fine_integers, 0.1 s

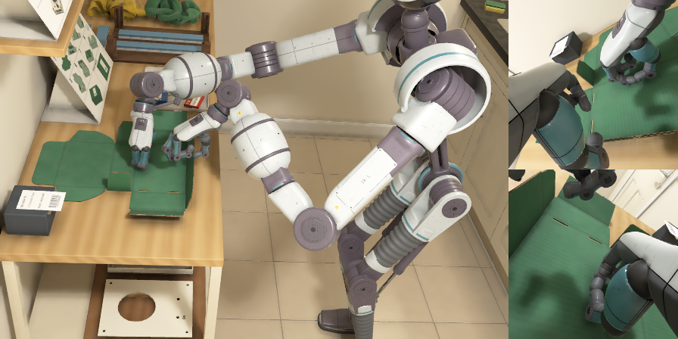R 828 -8 0, 1 2 -100, 18 98 2, 0, tips 24 49 131, 29 63 133, 9 56 79. L 696 61 82, 4 6 -100, -94 -33 -5, 24, tips 26 -28 133, 25 -90 135, 8 -54 93. Base. Camera 722 1582 1246, -12 -78 -61, -99 7 11
82791,-834,-47,2827,31235,368,0,2385,4933,13137,2880,6273,13281,855,5618,7852,69613,6070,8226,-25103,17722,79,2406,2551,-2780,13302,2514,-9031,13532,805,-5421,9284,0,0,0

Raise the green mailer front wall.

82599,-937,-2651,2797,31244,30,0,2774,6988,12128,3170,4593,12274,857,5620,7841,67696,8347,9033,-24279,19102,453,2506,2554,-2725,13359,2514,-9041,13537,803,-5425,9282,-7,-6,-5
